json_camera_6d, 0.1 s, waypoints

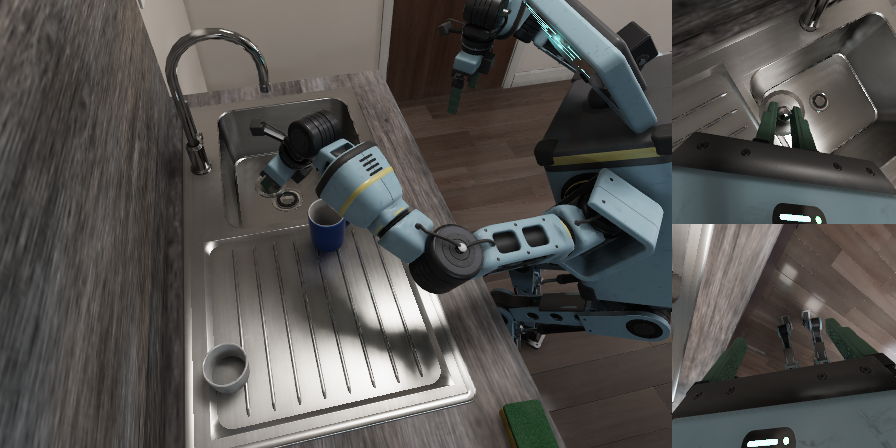R 302 -307 1058, 1 62 79, 54 -66 52, 110. L -139 -96 944, -49 29 82, 50 -68 53, 19. Camera 1714, 0 -62 -78
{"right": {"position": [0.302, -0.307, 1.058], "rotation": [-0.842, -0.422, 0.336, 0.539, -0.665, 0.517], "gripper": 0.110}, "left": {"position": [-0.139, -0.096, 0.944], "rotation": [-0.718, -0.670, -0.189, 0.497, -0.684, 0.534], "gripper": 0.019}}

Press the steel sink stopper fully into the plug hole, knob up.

{"right": {"position": [0.302, -0.307, 1.059], "rotation": [-0.842, -0.422, 0.337, 0.540, -0.662, 0.520], "gripper": 0.110}, "left": {"position": [-0.156, -0.120, 1.010], "rotation": [-0.757, -0.632, -0.168, 0.460, -0.697, 0.550], "gripper": 0.000}}
